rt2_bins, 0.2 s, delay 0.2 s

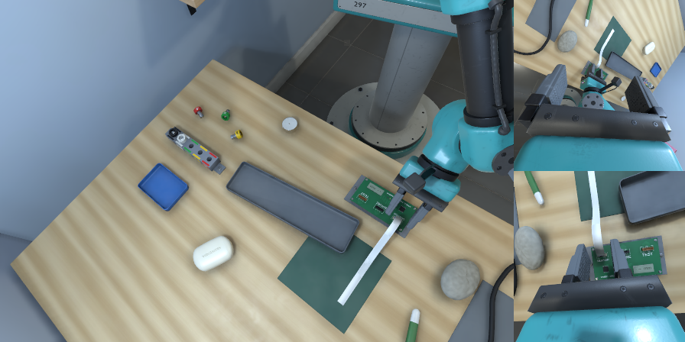R 641 109 763, 70 -15 -70, -20 -98 1, 34. L 640 226 1011, 50 -24 -83, 21 -90 39, 94. Camera 885 28 1394, -29 -32 -90, -46 87 -16

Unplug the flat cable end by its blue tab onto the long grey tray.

0 128 128 128 128 128 128 162 128 128 128 128 128 128 0
